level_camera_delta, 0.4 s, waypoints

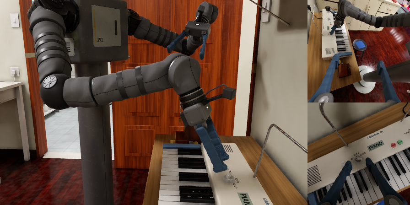R 170 296 605, 41 90 -15, -34 0 -94, 47. L 126 40 1041, -44 65 -62, -88 -16 46, 124. Camera 418, 0 23 97, 100 0 0

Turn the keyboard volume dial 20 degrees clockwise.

R529532491 L500500500
